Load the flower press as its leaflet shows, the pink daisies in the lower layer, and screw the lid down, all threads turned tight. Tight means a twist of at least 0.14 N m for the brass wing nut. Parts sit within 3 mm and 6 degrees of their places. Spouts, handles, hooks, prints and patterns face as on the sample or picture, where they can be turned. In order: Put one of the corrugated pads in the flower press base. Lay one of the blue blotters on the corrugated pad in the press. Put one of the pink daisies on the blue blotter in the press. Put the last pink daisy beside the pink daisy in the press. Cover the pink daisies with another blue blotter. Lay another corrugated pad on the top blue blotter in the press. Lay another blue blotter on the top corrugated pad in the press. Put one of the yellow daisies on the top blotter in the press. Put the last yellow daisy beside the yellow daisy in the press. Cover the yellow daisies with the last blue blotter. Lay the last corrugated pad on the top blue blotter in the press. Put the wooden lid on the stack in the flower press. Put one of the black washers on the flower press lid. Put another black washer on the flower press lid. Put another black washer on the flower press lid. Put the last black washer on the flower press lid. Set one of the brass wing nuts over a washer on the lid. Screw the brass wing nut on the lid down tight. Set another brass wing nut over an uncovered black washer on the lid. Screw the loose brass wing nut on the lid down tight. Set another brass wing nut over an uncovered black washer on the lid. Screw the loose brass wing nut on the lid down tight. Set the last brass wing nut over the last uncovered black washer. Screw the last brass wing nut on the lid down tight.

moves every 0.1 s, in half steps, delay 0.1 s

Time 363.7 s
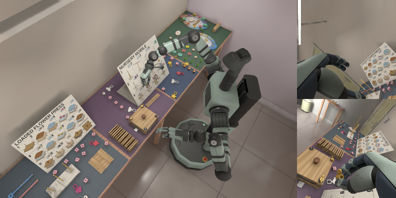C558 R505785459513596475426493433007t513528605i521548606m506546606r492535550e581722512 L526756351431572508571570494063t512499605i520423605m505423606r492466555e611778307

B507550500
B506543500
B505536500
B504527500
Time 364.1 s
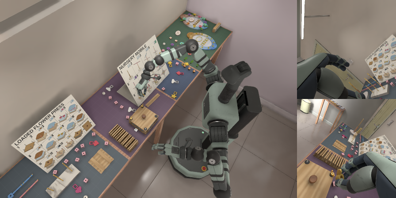C558 R499785437513596475426493433007t513528605i521548606m506546606r492535550e575722491 L520756329431572508571570494063t512499605i520423605m505423606r492466555e606777286

B503518500
B501510500
hold
hold
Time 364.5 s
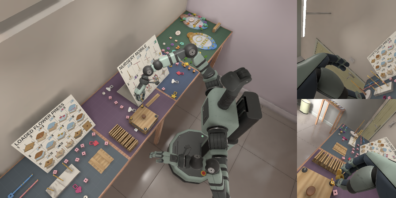C558 R497785429513596475426493433007t513528605i521548606m506546606r492535550e573722483 L518756321431571508571570494063t512499605i520423605m505423606r492466555e603777277

hold
hold
hold
hold
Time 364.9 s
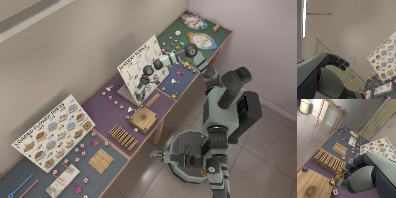C558 R497784430513596474426492433007t513528605i521548606m506546606r492535550e573722483 L518756322430571508571570494063t512499605i520423605m505423606r492466555e603777277

hold
hold
R506512492502502501500
R508530479505504503500
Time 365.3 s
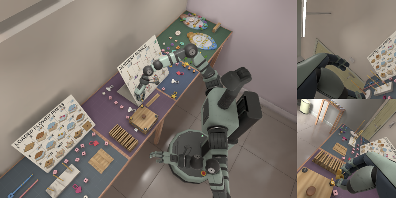C558 R497785429513596475426492433007t513528605i521548606m506546606r492535550e573722482 L518756321431571508571570494063t512499605i520423605m505423606r492466555e604778277

R513554459509506504500
R517570445512508507500
R520580438515510508500
R520582438515510508500
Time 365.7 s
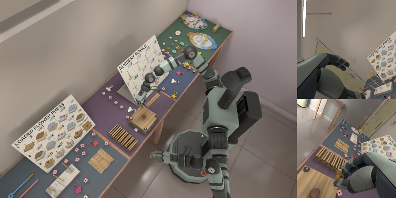C558 R499795421510598480424495435007t513528605i521548606m506546606r492535550e571721476 L518756321431571508571570494063t512499605i520423605m505423606r492466555e603778277

R520584438515510508500
R520582438514510506500
R521582438514510506500
R520578440514510506500
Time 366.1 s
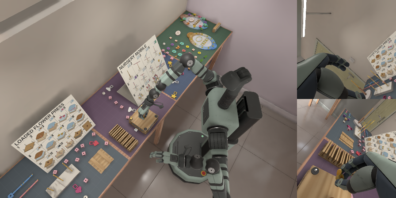C558 R502813408504600491419498441007t513528605i521548606m506546606r492535550e566724461 L518756321431571508571570494063t512499605i520423605m505423606r492466555e603777277

R515560452510506507500
R510538470507504504500
R507518488
R504504499501502502500
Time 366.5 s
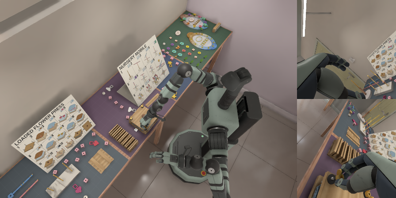C558 R505827398500600499416499445007t513528605i521548606m506546606r492535550e562729447 L518756321431571508571570494063t512499605i520423605m505423606r492466555e603777277

hold
hold
R502500501
R502502501
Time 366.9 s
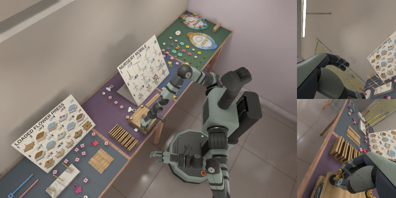C558 R505827397499600499416499446007t513528605i521548606m506546606r492535550e562730446 L518756321431571508571570494063t512499605i520423605m505423606r492466555e603777277

R501504504
R501506504
R501508502
R502510501
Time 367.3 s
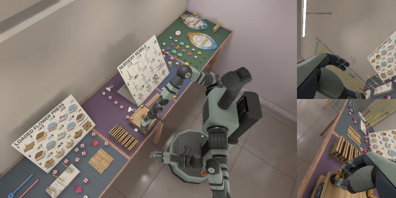C558 R505829398499600500416499446007t513528605i521548606m506546606r492535550e561730446 L518756321431571508571570494063t512499605i520423605m505423606r492466555e603777277

R502508501500510500500
R503506503500522500500t500508498i498494498r500501499e497506490
R503502503500540500500e495510491
R503502503500558500500e492520486
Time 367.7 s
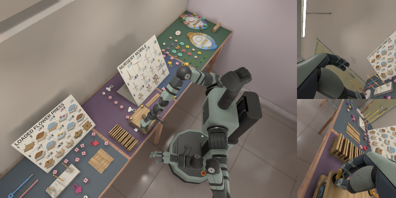C558 R505830397499600499412499452007t513528605i521549606m506546606r492535550e561731444 L518756321430571508571570494063t512499605i520423605m505423606r492466555e603777277

R503502503500566500500e487530483
R505500503500562500500e482540482
R505500503500550500500t504508498i499495498m499495498e483538484
R505500503500534500500
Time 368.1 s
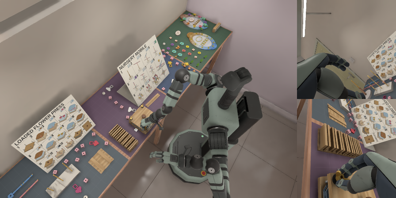C558 R505830398499600499401499488007t510528605i520548606m506546606r492536549e558737442 L518756321431571508571570494063t512499605i520423605m505423606r492466555e603777277

R505500503500518500500
hold
hold
R502500501
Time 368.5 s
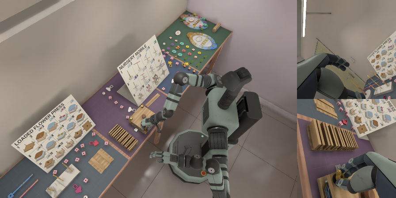C558 R505831398499600499400499510007t511528605i521549606m505546606r492536549e557739440 L518756321431571508571570494063t512499605i520423605m505423606r492466555e603777277

Rt503506498i499496498m500497498
Rt501502500i500499500m500499500
Rt500499500i500501500m500501500
R502500501
Rt500499500i500501500m500501500
Rt500499500m500501500
Rt500497500i500503500m500503500
Rt501494500i499506500m500509500r500499502
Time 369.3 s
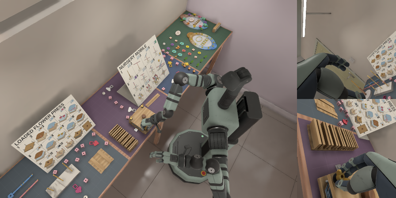C558 R505831398499600500400499510011t511526605i521551606m505548606r492536549e557740439 L518756321431571508571570494063t512499605i520423605m505423606r492466555e603777277

Rt501494499i499507499m500512499r500499504
Rt501496499m500508499r500499504
Rt501499500m500503500r500499504
Rm500499500
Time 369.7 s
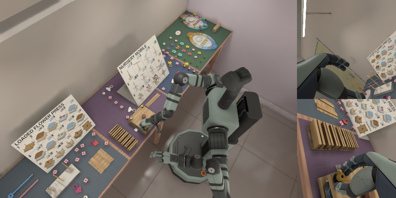C558 R505831398499600500400499510025t512521604i520558605m505559605r492534553e557740439 L518756321431571508571570494063t512499605i520423605m505423606r492466555e603777277

hold
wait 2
R502494501
R502488501
R502478501
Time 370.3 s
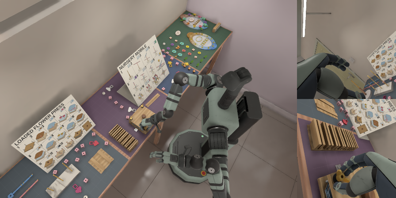C558 R505830398499600500400499510024t513521605i520558605m505558605r492534555e558739439 L518756321431571508571570494063t512499605i520423605m505423606r492466555e603777277

R502472501
R502472499
R502478499
R502486499
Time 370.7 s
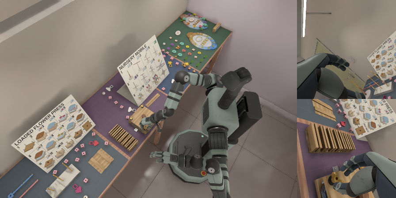C558 R505826397499600499400499510024t513521605i520558605m505558605r492534555e559736440 L518756321431571508571570494063t512499605i520423605m505423606r492466555e603777277

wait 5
R503500503
hold
hold
hold
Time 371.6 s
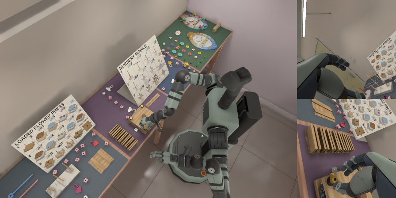C558 R505824397499600499400499510024t513521605i520558605m505558605r492534555e559735440 L518756321431571508571570494063t512499605i520423605m505423606r492466555e603777277

Rt504502500i500503501m500501500
Rt524513497i501517501m500511503r500499506
Rt540529487i502538494m500535502r499507528
Rt538543473i502553479m499558489r496541545
Rt516549464i501541478m499554480r494578526
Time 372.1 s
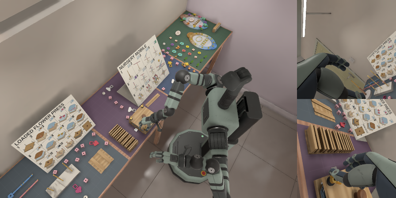C558 R505824397499600499400499510033t545539599i522586604m505582609r491535575e559735440 L518756321431571508571570494063t512499605i520423605m505423606r492466555e603777277

Rt494541469i500520486m499534480r495577499
Rt489524482i500508493r497546484
Rt494508494i499500500m499503497r500513492
Rt497495505i494482514m499482512r500496503
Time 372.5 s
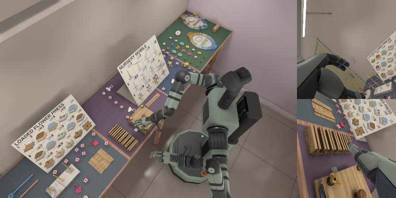C558 R505824397499600499400499510025t552584564i522617585m504626588r486615589e559735440 L518756321431571508571570494063t512499605i520423605m505423606r492466555e603777277

Rt495482511i491454523m499442516r502463514
Rt486470510i494433517m501418488r504428497
Rt475463501i499441505m502434464r505429467
Rt477470494i501466498m502469463r505458459
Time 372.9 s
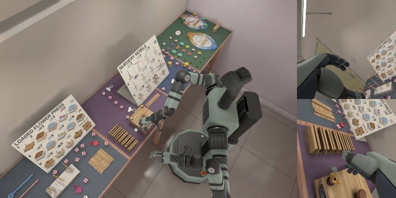C558 R505824397499600499400499510000t539564574i513563608m503552594r488558596e559735440 L518756321431571508571570494063t512499605i520423605m505423606r492466555e603777277

Rt485480496m501493482r502488473
Rt493491497i500496499m500498494
Rt495497497m500500496r500500495
R494502502t497499498r500500496
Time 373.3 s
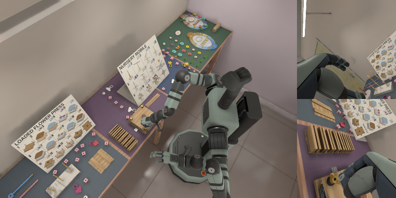C558 R505824397499600499400499510000t521538570i514542605m505536565r492533559e559735440 L518756321431571508571570494063t512499605i520423605m505423606r492466555e603777277

R481506499t498499499
R479514500t499499499
R490522501
R499522504t499500499
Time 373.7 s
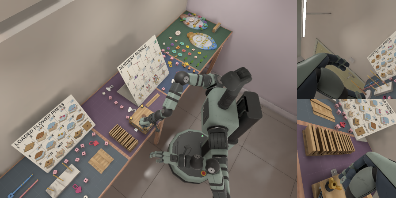C558 R502827397499600500400500509000t518537568i515541605m505537563r492533556e558738439 L518756321431571508571570494063t512499605i520423605m505423606r492466555e603777277

R503514510r500501500
R508508514500498500500
R512502521500494500500
R517500522500492500500
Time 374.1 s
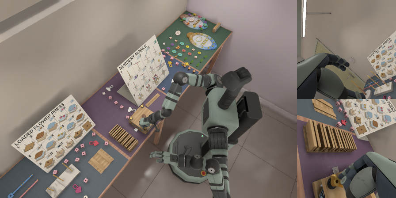C558 R502830399500600500400500508000t517537568i515541605m505537563r492534556e557739440 L518756321431571508571570494063t512499605i520423605m505423606r492466555e603777277

R524498518498492501500
R529500506500492500500
R529500494500492500500
R526500482499492498500i500497499
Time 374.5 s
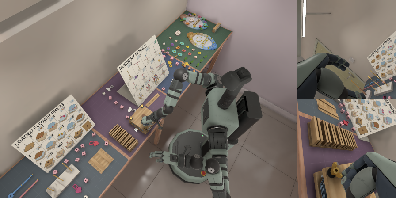C558 R506830402499600500400499503000t517537568i514543605m505537563r492534556e558737445 L518756321431571508571570494063t512499605i520423605m505423606r492466555e603777277

R517498474499492498500
R506498469500490500500i501496499
R493498469498490501500i501496499
R484500473498492501500
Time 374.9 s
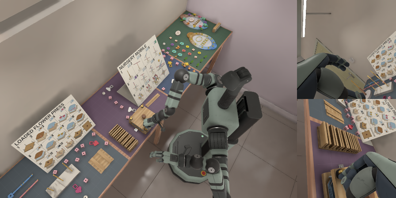C558 R509830396500600500400500496000t517537568i515539604m505537563r492534556e558736442 L518756322430571508571570494063t512499605i520423605m505423606r492466555e603777277

R475500484500492500500
R470500503500492500500
R471500517500492500500
R481500526500492500500i499502501
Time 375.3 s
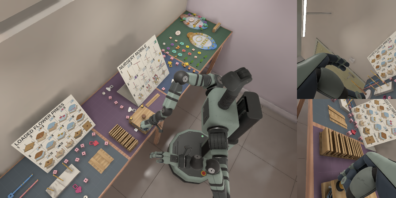C558 R503830394500600499401500490000t517537568i515537603m505537563r492534556e557738441 L518756321430571508571570494063t512499605i520423605m505423606r492466555e603777277

R491500534501492502500 L503498503
R502498535501492502500e496498537
R514498533500492500500i499502501
R524500526500492500500i499502501
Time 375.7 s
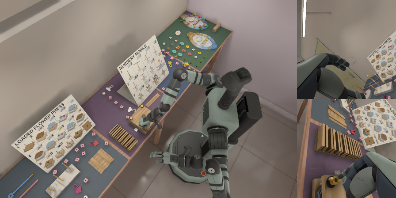C558 R502830400499600499401499484000t517537568i515539604m505537563r492534556e557738447 L518756321431572508571570494063t512499605i520423605m505423606r492466555e603777277

R531500514500492500500i499501500
R533498499500492500500
R529498485500492500500
R522498475500492500500i499500500
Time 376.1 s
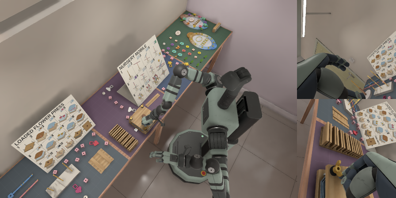C558 R507830401499600499402499478000t517537568i514541605m505537563r492534556e557736452 L518756321431571508571570494063t512499605i520423605m505423606r492466555e603777277

R512500469500490500500
R501500468498490499500
R490500472498492499500i500499500
R480500481500492500500
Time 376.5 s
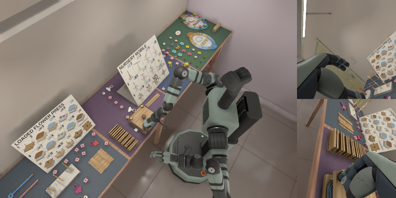C558 R508830396500600499404500472000t517537568i514540604m505537563r492534556e557736449 L518756321430571508571570494063t512499605i520423605m505423606r492466555e603778277

R471500494501492502500
R469500509500492500500i499503501
R475500522500492500500
R484500530500492500500i499504501
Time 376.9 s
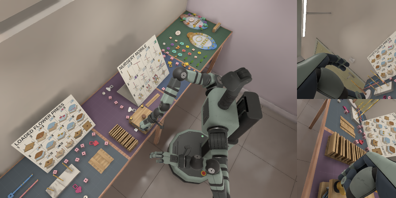C558 R503830394500600499406500466000t517537568i515538604m505537563r492534556e556738448 L518756321431571508571570494063t512499605i520423605m505423606r492466555e603777277

R495498535500492500500i499504501
R508498533500492500500i499504501
R518498528500492500500i499504501
R520500519500494500500i499504501
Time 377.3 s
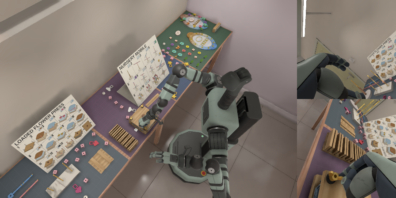C558 R502830400500600499408500461000t517537568i514544605m505537563r492534556e556738454 L518756321431572508571570494063t512499605i520423605m505423606r492466555e603777277

Ri500497499
R507498502i500494499
Ri501493498
Ri501493498
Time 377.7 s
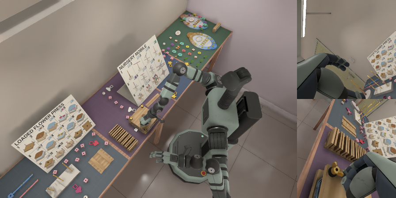C558 R504830402500600499409500459000t517537568i513546606m505537563r492534556e557737457 L518756321431571508571570494063t512499605i520423605m505423606r492466555e603777277

Ri501492498
R508498500498498501500i501494498
R520498496500494500500i501494498
R526498490500492500500
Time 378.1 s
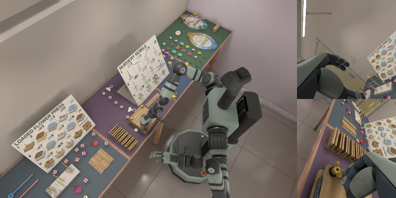C558 R505830402500600499409500458000t517537568i514540605m505537563r492534556e557737457 L518756321431571508571570494063t512499605i520423605m505423606r492466555e603778277

R527498484500492500500i500499499
R518498476500492500500
R508498471500492500500i500499500
R498500471500490500500i499502501
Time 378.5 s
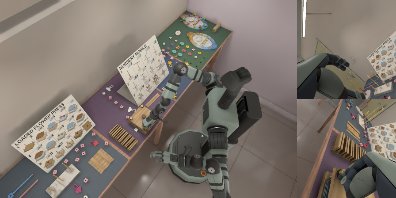C558 R509830398500600499412500453000t517537568i515537604m505537563r492534556e557736456 L518756321430571508571570494063t512499605i520423605m505423606r492466555e603778277

R485500477500490500500i499502501
R476500488498492501500i499501500
R470500503498492501500i499502501
R471500515500492500500
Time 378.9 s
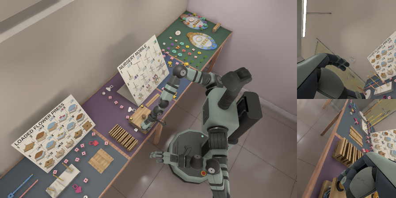C558 R505830393500600499415500447000t517537568i515535603m505537563r492534556e556738453 L518756321430571508571570494063t512499605i520423605m505423606r492466555e603777277

R478500525501492502500
R487500533501492502500i499504502
R498500538500494500500i499505502
R512500534500494500500i499504501
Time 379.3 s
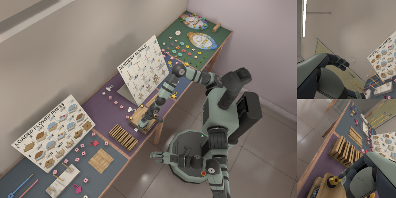C558 R501831398500600499419499442000t517537568i514540605m505537563r492534556e555739456 L518756321431571508571570494063t512499605i520423605m505423606r492466555e603777277

R524498524500492500500
R531498512500490500500
R533498499500492500500i500499500
R532498487500492500500i500497499
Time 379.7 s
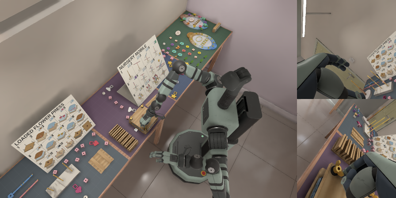C558 R505831402500600499422499437000t517537568i513546606m505537563r492534556e557737461 L518756321431572508571570494063t512499605i520423605m505423606r492466555e603777277

R524498476500492500500e498502492
R519500463499490498500i500496499
R504500463500490500500i500497499
R493500469498490501500i500497499
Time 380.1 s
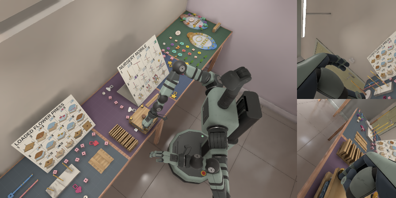C558 R508830398500600500426500433000t517537568i514540604m505537563r492534556e557737460 L518756322430571508571570494063t512499605i520423605m505423606r492466555e603778277

R479500479498492501500i500498499
R471500494500492500500
R471500508500492500500i499502501
R475500520500492500500
